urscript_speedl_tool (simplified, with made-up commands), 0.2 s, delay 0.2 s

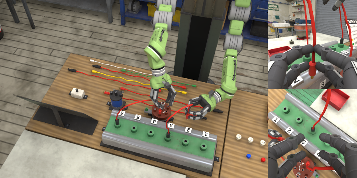R 114 1140 794, 18 87 -45, -92 0 -38, 25, tips 18 -21 147, 18 20 147, -18 20 147, -18 -21 147. L 243 1257 816, -84 1 -54, -54 -1 84, 0, tips 19 9 145, 18 -6 144, -18 -12 146, -18 12 146. Base. Camera 2252, -2 79 61, 100 2 0

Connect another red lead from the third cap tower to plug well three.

right: speedl(in_tool([0.042, -0.001, -0.143, 0.01, -0.35, 0.00]), a=5)
right: rq_move(203)
right: set_thumb([0.000, 0.000, 0.000])
right: set_index([0.000, 0.000, 0.000])
right: set_middle([0.000, 0.000, 0.000])
right: set_ring([0.000, 0.000, 0.000])
left: speedl(in_tool([-0.012, 0.177, 0.036, -0.03, -0.02, -0.05]), a=5)
left: rq_move(255)
left: set_thumb([0.000, 0.000, 0.000])
left: set_index([0.000, 0.000, 0.000])
left: set_middle([0.000, -0.005, 0.005])
left: set_ring([0.000, 0.000, 0.000])
set_base([0.000, 0.000, 0.00])
